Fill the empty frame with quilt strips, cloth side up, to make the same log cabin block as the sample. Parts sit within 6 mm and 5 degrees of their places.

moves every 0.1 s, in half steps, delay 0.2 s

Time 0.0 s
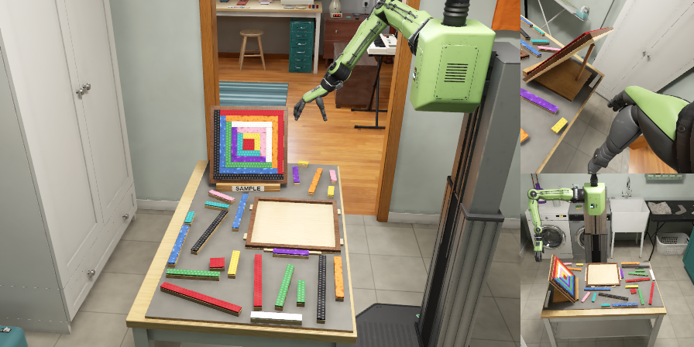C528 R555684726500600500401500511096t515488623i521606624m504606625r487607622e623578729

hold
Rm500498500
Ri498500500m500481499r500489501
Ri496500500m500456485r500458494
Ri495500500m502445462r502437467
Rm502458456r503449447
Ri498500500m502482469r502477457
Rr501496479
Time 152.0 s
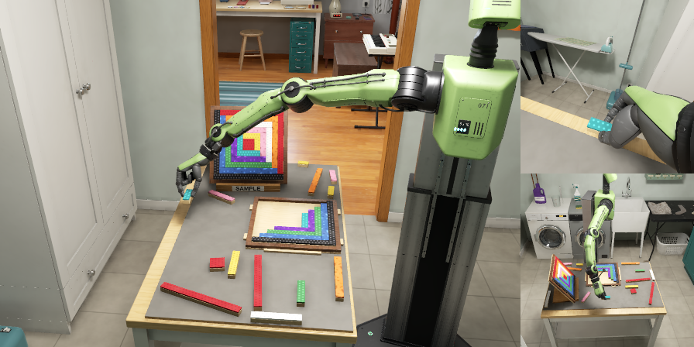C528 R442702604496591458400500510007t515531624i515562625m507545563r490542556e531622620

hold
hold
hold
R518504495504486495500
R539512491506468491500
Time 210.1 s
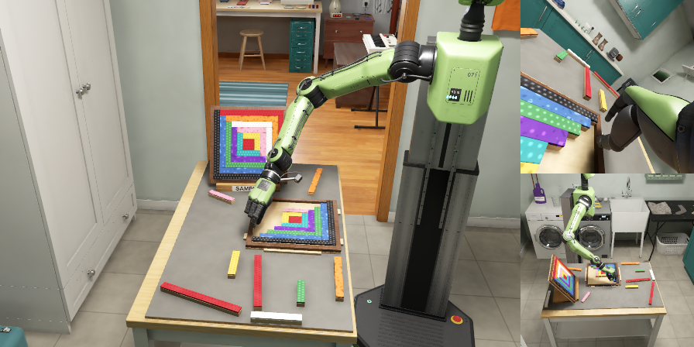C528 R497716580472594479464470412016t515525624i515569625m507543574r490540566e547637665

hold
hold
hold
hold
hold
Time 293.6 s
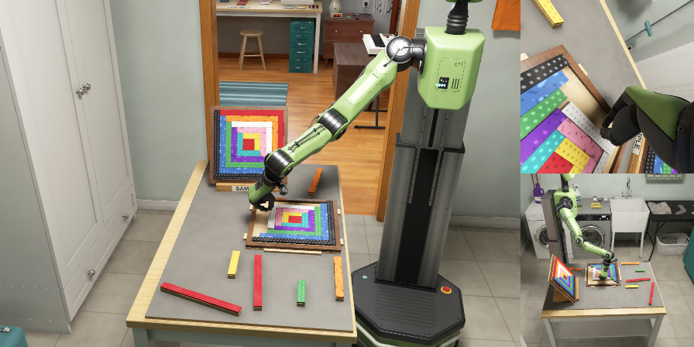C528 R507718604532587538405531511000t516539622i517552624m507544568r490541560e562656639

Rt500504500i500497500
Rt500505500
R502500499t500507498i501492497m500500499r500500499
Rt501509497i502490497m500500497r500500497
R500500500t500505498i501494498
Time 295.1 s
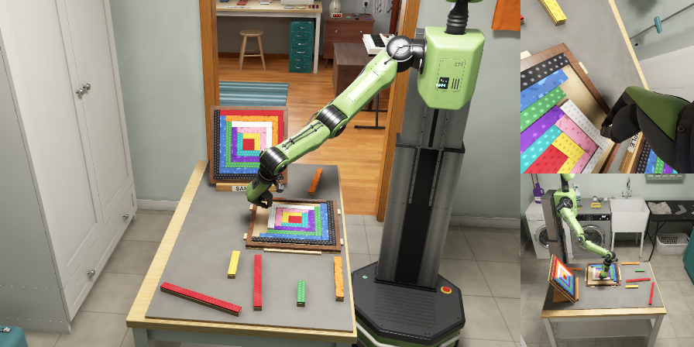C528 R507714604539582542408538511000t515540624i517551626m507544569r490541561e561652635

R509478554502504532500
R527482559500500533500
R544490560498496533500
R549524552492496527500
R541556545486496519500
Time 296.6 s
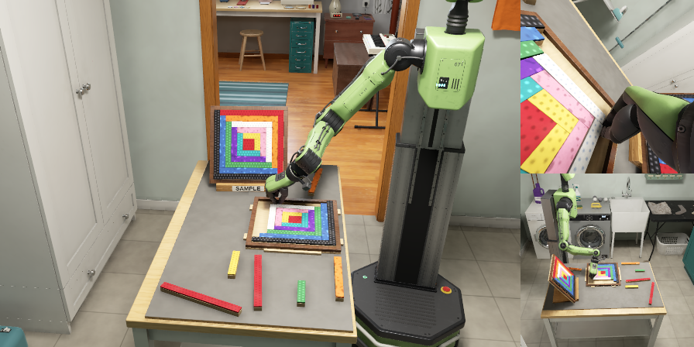C528 R516724622503596529400500510000t515538624i518549625m507544569r490541561e566670676

R501484504t501513496i501492497m500500499r500500499
R501472502507500500500t501515495i501490496m500500497r500500498
R500462500509498499500i501490496m500500497r500500497
R500458500509500499500t502513496i501493497m500500497r500501498
R500470500t502512497
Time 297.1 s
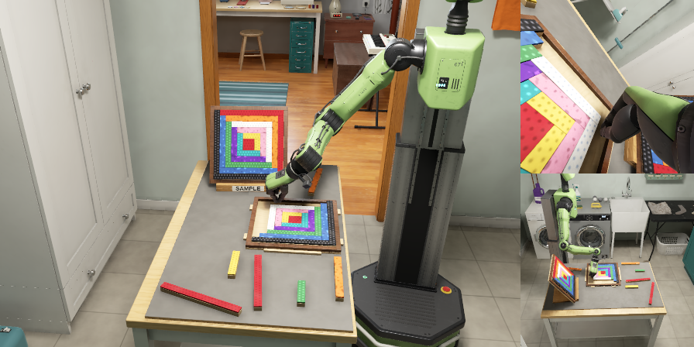C528 R516719622503595532400500510000t514539624i517548625m507544568r490541560e565669675

R500490500503500501500m500500499
Rt501509498i500497499m500500501r500500501
Rt501504499i500503501m500500503r500499502
R500500500500500500500t501503499i500504501m500500505r500499504
Rm500500505r500499504
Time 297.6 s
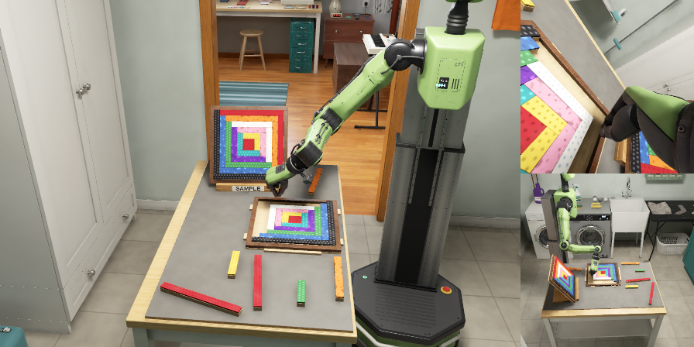C528 R516714623503593536400500510000t514539625i517549625m507544567r490542559e564668674

Rt501503499i500501500m500500504r500499504
hold
hold
Rm500500501
hold
hold
Rr500500501
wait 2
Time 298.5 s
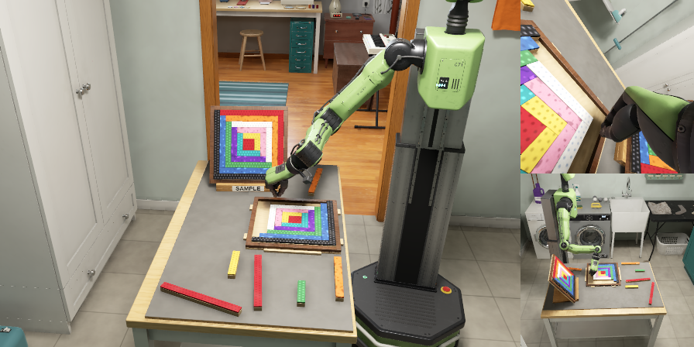C528 R516714623503593536400500510000t514539625i518550625m507544573r490540566e564668674

hold
hold
hold
hold
hold
hold
hold
Rt500503499
hold
hold
hold
hold
hold
hold
hold
hold
hold
hold
hold
hold
Rr500500499
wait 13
R497498495490508507500t501501499i500503500
R492496491478516514500t500494500i499511502r500500501
R485498488467522519500t501486500i498521502m500500501
R481502486459528522500t500485500i497522501
R481502486455532523500
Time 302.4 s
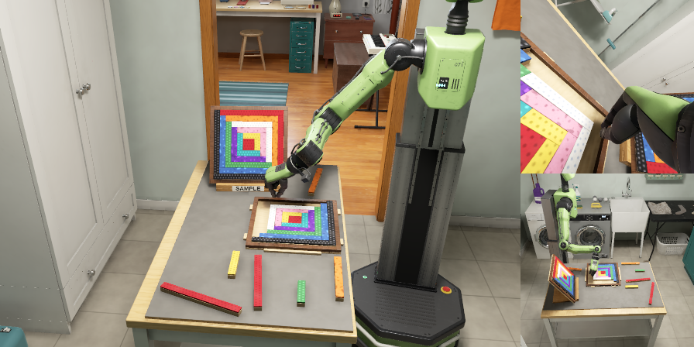C528 R514714621499597525402494518000t514536624i517553626m507544573r490540565e563668675

R481502486454532521500i499504498
R484504487454530518500t501499500
R485504488457526514500
R489502491466520510500
R492502496477514505500t500501500
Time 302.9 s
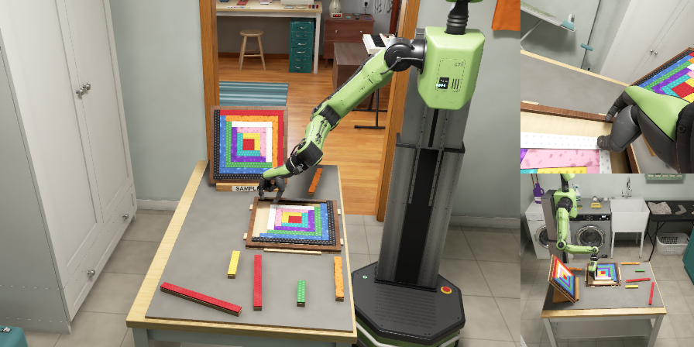C528 R509715615482597486413491549019t515523624i515570626m507544574r490540566e563666680

hold
R499500498496502501500
hold
R500500500500500500500
hold
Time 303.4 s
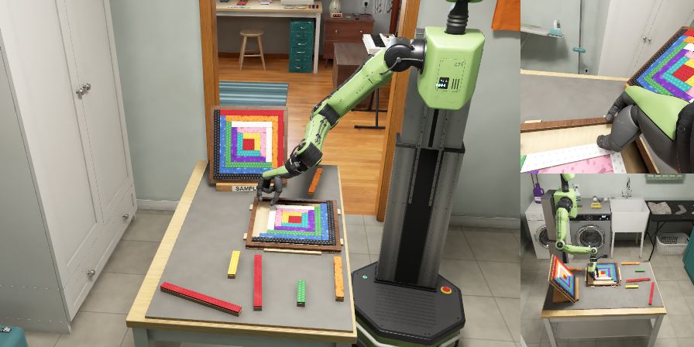C528 R507715614476593473418495557018t515524624i515570626m507544574r490540566e563666683

hold
hold
R501500502
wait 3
B501500503
B504500514
B507500529
R501500494 B511500544
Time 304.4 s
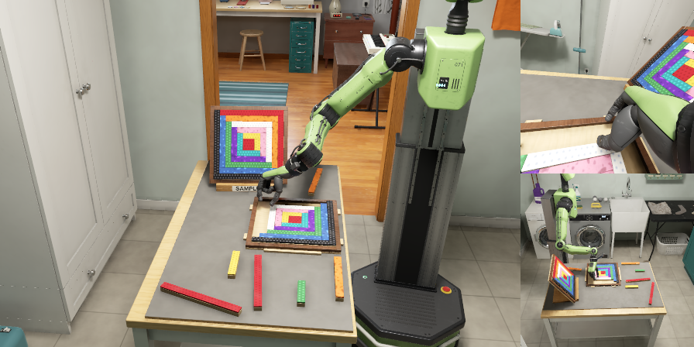C528 R507715613476593473418495557018t515524624i515570626m507544574r490540566e563666683

B514501555
B516501563
R501498497 B518501568
B519501570
B518501570
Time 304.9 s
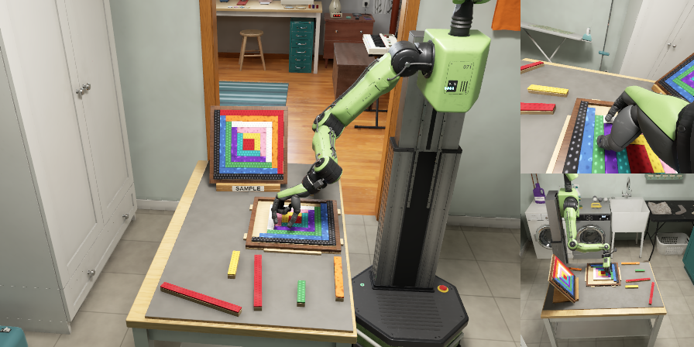C528 R520716580481593470409495542018t515524624i515570626m507544574r490540566e563666658

B516501564
B514501556
B512501545
B509500533
R499500503 B505500518
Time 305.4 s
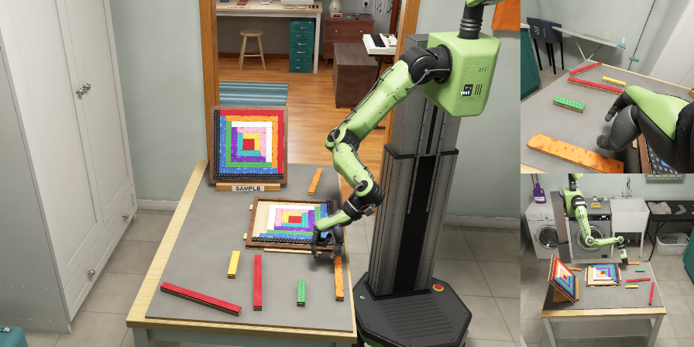C528 R550715534490593466401495516018t515524624i515570626m507544574r490540566e570666623

hold
R498500504
hold
hold
R502500499
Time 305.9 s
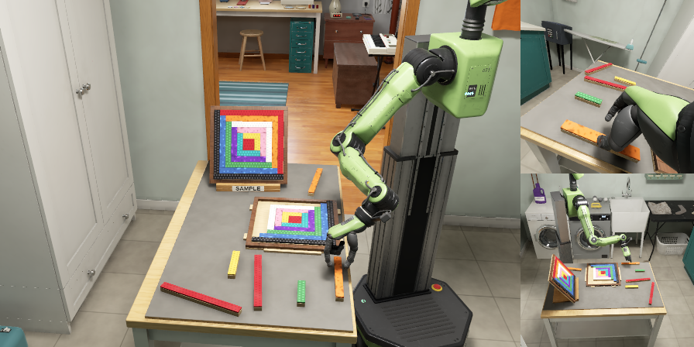C528 R556715528491593465401495511018t515524624i515570626m507544574r490540566e573666615

hold
hold
R503518498499500496500
R507536496500500493500
R505538497500500493500
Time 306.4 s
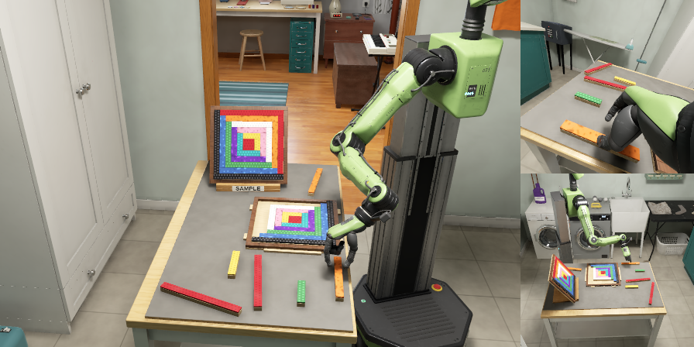C528 R556716528492593465401495512018t515524624i515570626m507544574r490540566e573666615

R502530499
R500522500501500497500
R500516500501500497500
hold
hold
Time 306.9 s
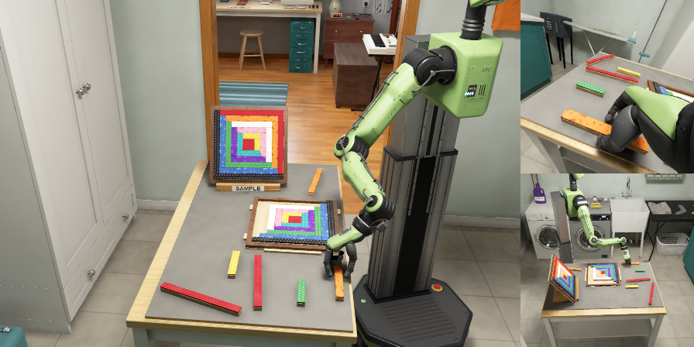C528 R557724527496594465401501512018t515524624i515570626m507544574r490540566e576669614

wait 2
Rt500505500i500496500
hold
Rt500505500i500496500
Rt500505500i500496500
Rt500504500i500496500
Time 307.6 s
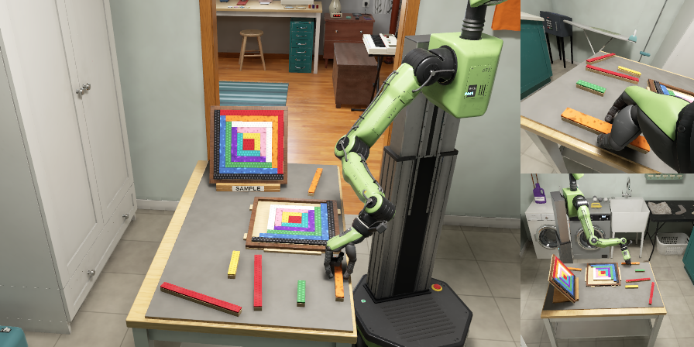C528 R557725527497594465401501512013t515527624i515568626m507544574r490540566e576669614

Rt500504500i500496500
Rt500503499i500497499
Rt500510497i501490497m500500498r500500498
Rt501516495i502484495m500500497r500500497
Rt502517494i503483494m500500497
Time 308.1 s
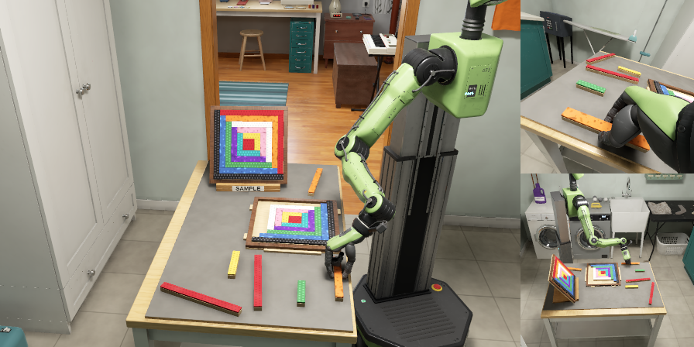C528 R557725527497594465401501512008t515531625i515564626m507544574r490540566e576669614

Rt502517494i503482494m500500497r500500497
Rm500500497r500500497
Rm500500497
Rm500500497r500500497
hold
R500496500m500500497r500501497
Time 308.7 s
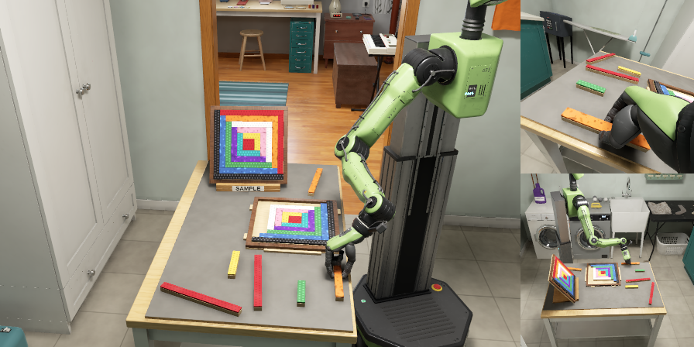C528 R557725527497594466401501512006t515532624i515563625m507544569r490540560e576669614

R500486500e500486500
R501470502m500500497e500468500
R501454502m500500497r500501499e500458500
R501446502e497454499
R500446500e497454499
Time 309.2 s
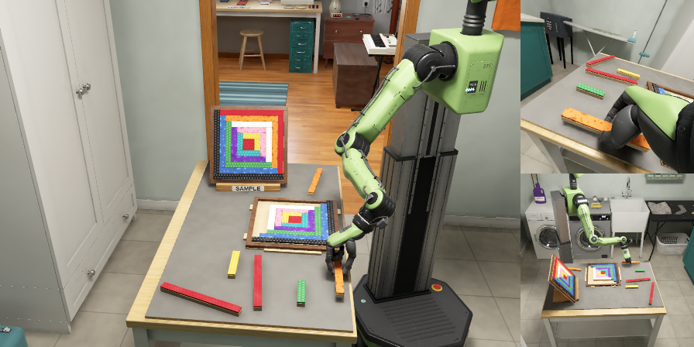C528 R557720527497594466401501512006t515532624i515563625m507544565r490541557e576666614

R500452500m500501499r500501499e498456501
R500454500e500456500
R500454500e500456500
R500456500e500456500
R500464500e503458501
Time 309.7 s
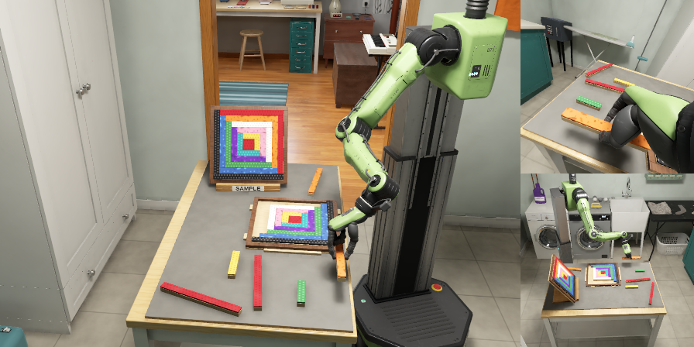C528 R557706527496594465401500512007t515532624i515563625m507545562r490543556e576653614

R500478500e503470501
hold
hold
hold
hold
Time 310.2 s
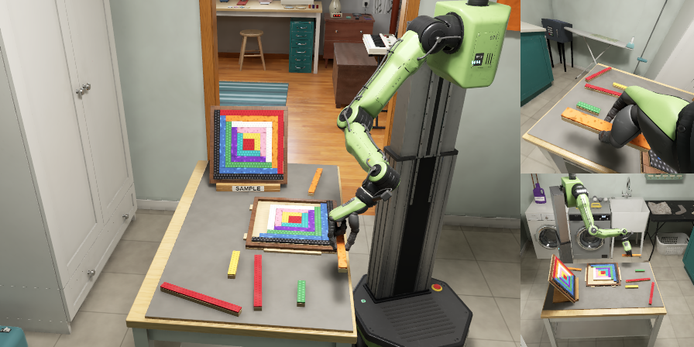C528 R557700527497594465401501511007t515532624i515563625m507545562r490543556e577644614

R501498502 B500500499
B499500490
B496500473
R497500502 B494500456
B493500446
B493500446
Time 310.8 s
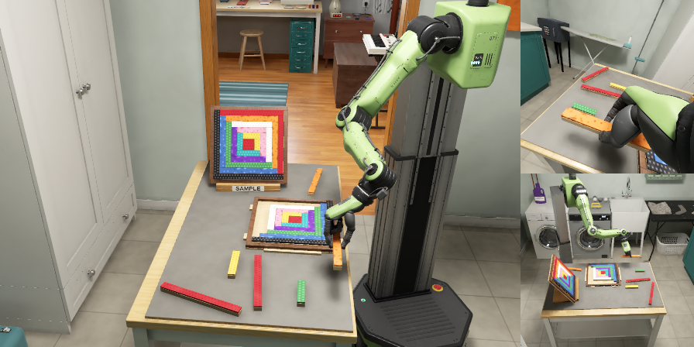C528 R553700531495594466401501515007t515532624i515563625m507545562r490543556e575644618

B493500456
B496500474
B499500490
R504498495 B502500489
B505500475
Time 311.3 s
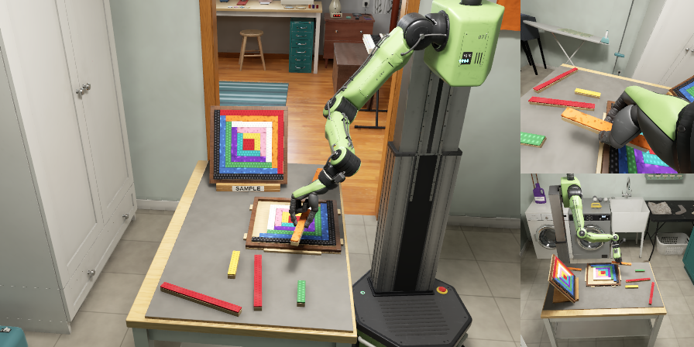C528 R531700557490594467405501532007t515532624i515563625m507545562r490543556e568644638

R498500501 B508500459
B509500447
R498500504 B511499438
B512499432
B512499430
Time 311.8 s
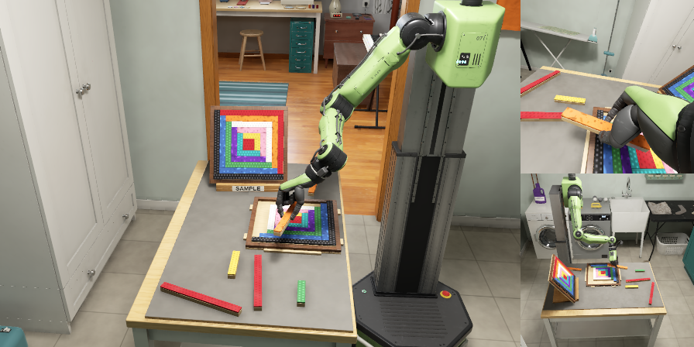C528 R520700570486594468409501542007t515532624i515563625m507545562r490543556e566644646

B512499431
R501500502500500500500 B511499435
B510499442
R500498500 B508499452
B506500465
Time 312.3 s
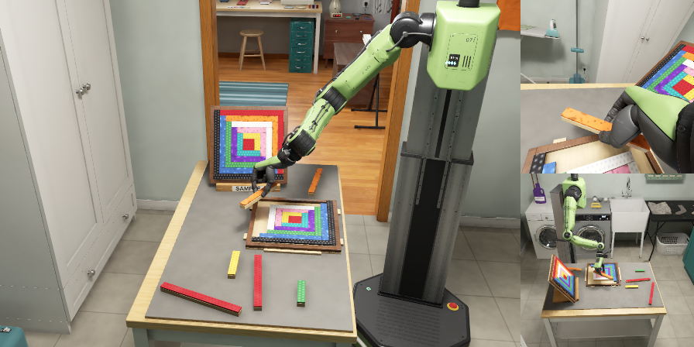C528 R500700605478594473424501565007t515532624i515563625m507545562r490543556e564644667

R501498497 B504500480
B501500492
R502498496
hold
hold
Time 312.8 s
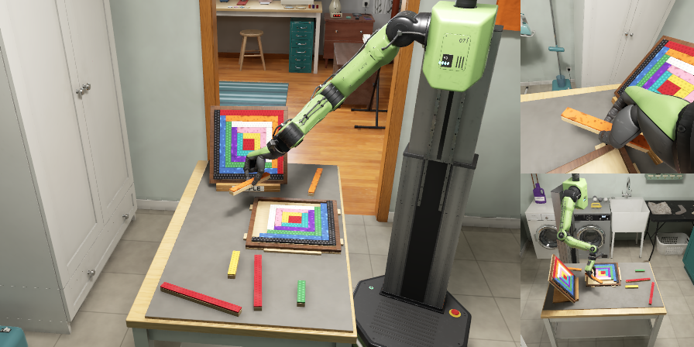C528 R494700621475594476432501573007t515532624i515563625m507545562r490543556e565644675

hold
R527512504493518497500
R558526507487538494500
R590536513481556493500
R611542515480570494500
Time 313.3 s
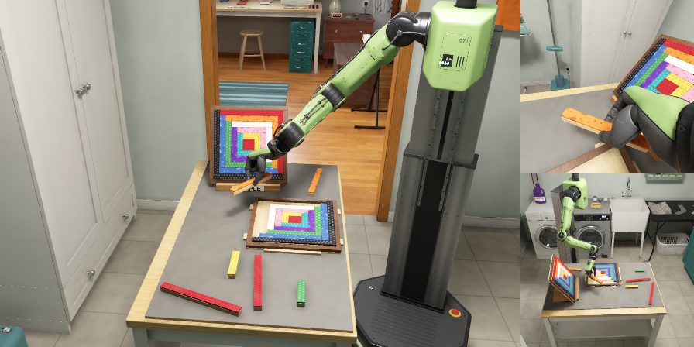C528 R496701621475594475436503576007t515532624i515563625m507545562r490543556e566645675

R618544515481576496500
R610540511483572497500
R584530507491554497500
R557520506496536498500
R528510503497518499500
